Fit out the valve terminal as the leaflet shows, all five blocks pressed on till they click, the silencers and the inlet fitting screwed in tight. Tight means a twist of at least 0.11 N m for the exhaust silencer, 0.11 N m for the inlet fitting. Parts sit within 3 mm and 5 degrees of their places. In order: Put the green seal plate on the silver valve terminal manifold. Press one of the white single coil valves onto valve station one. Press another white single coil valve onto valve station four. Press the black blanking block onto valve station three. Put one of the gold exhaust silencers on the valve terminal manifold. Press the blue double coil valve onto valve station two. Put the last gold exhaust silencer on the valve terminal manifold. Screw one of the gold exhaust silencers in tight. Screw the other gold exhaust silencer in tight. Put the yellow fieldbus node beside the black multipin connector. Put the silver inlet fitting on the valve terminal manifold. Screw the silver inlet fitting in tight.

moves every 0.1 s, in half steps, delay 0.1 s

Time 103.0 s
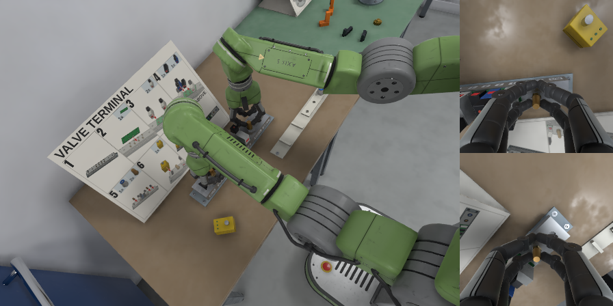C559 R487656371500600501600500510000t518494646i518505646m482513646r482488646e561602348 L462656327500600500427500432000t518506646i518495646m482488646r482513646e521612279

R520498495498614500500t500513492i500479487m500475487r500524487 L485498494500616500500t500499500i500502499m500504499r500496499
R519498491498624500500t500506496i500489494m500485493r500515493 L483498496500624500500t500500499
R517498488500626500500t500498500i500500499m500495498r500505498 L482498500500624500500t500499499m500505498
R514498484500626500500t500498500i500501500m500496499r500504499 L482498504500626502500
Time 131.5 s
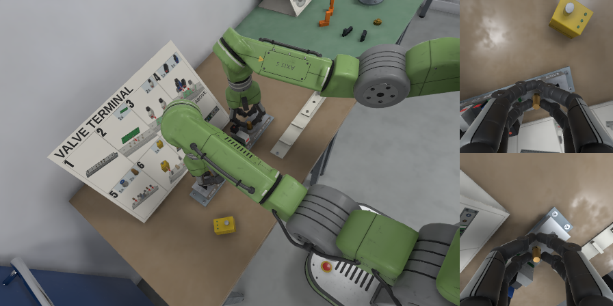C559 R487657371500600500599500512000t518493647i518507647m482515646r482485647e560606348 L461657326501600500415501448000t518505645i518495645m482488646r482513647e520611279

R506498499500530500500t500507496i500487493m500487495r500514495 L496498499500532502500t500501500m500507498
R514498498500578500500t500501499i500497498m500497499r500504499 L489498495500580502500
R520496495500614500500t500500499i500498499 L485498496500612500500
R519498491500624500500t500500499 L484500498500622500500t500492496i500511494m500518492r500483493
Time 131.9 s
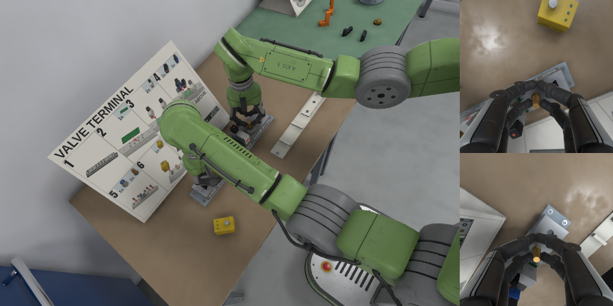C559 R488657371500600500600500498000t518494646i518505646m482513646r482487646e561607348 L461657326500600500408500461000t518507646i518493645m482487647r482514647e520610279

R517500488500626500500 L482500502500626500500t500479488i500529482m500535479r500466480
R516500484500626500500 L483498506500628500500t500478486i500531479m500538476r500462477
R512500482500626500500 L487498512500626502500t500485492i500522487m500530484r500471485
R508500483500626498500 L490498513500624502500t500493495i500512493m500521490r500481491
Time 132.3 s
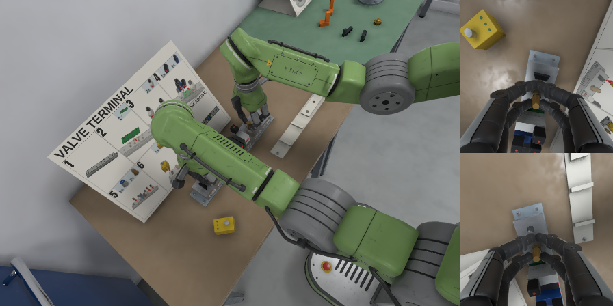C559 R491657368500600500554501416000t518492646i518506646m482513646r482486647e564611347 L457657326501600500417501555000t518505644i518496644m482488647r482512646e517605281

R504500481498626498500 L493498511502594502500t500500499i500502499m500511496r500491497
R499500480498624500500t500503499i500496498 L497498506502548500500t500503500i500497501m500507498r500495498
R498500486500594500500
R501500492500546500500 Lr500494498
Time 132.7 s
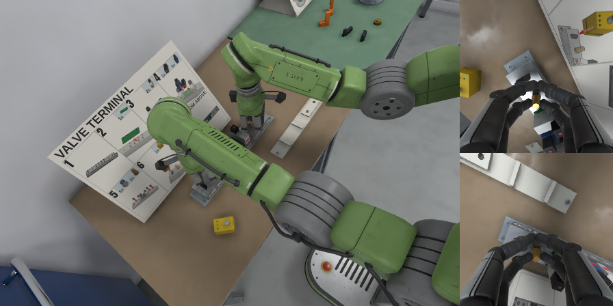C559 R492657365500600500469500405000t518492646i518506646m482513646r482486646e564614345 L455657329501600500467500594000t518508644i518494644m482487647r482513647e516602282

R502500498t500502500i500497499 Lt500493497i500510495m500518492r500484493
Lt500480489i500528482m500536479r500466480
R502500500500500500500 Lt500472481i500538470m500547465r500455467
Lt500479487i500529479m500540474r500462475
